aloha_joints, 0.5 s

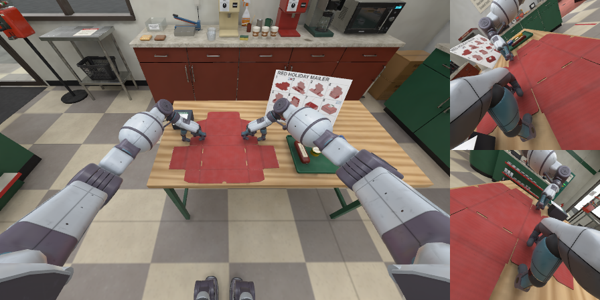R joints 64 30 -55 59 97 -71 -79, 767 -163 9, 0 8 -100, 0 100 8, 32, tips 24 21 135, 24 92 135, 8 54 93. L joints 56 27 -39 60 85 -78 -79, 761 179 8, 0 -9 -100, -1 100 -9, 32, tips 25 -21 135, 25 -92 135, 9 -55 93. Torso joints 542. Base. Head 0 52. Camera 139 0 714, 61 0 -79, 0 -100 0
[0.985, 0.466, -0.672, 1.052, 1.478, -1.362, -1.388, 0.27, 0.025, -0.021, 0.135, 0.025, -0.092, 0.135, 0.009, -0.055, 0.093, 1.109, 0.519, -0.964, 1.024, 1.687, -1.237, -1.386, 0.27, 0.024, 0.021, 0.135, 0.024, 0.092, 0.135, 0.008, 0.054, 0.093, 0.542, 0.000, 0.000, 0.000, 0.001, 0.908]

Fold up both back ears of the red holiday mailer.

[1.009, 0.461, -0.667, 1.134, 1.479, -1.394, -1.291, 0.22, 0.024, -0.026, 0.133, 0.025, -0.092, 0.135, 0.009, -0.054, 0.093, 1.139, 0.519, -0.959, 1.110, 1.668, -1.254, -1.281, 0.22, 0.024, 0.026, 0.132, 0.025, 0.092, 0.135, 0.008, 0.054, 0.093, 0.542, 0.000, 0.000, 0.000, 0.002, 0.908]
